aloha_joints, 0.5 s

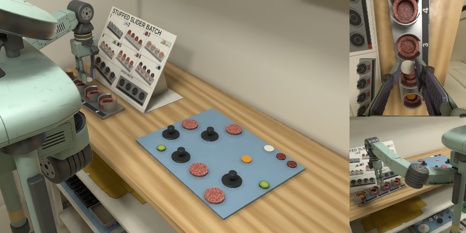R joints -102 108 76 89 71 104 97, 524 424 91, 0 -1 -100, -100 -3 0, 31. Torso joints 586. Base. Camera -61 -776 757, 54 64 -54, 77 -64 2
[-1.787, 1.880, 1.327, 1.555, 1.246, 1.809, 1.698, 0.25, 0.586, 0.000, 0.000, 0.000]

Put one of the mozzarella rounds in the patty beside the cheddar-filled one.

[-1.774, 1.865, 1.372, 1.429, 1.304, 1.801, 1.749, 0.24, 0.586, 0.000, 0.000, 0.000]
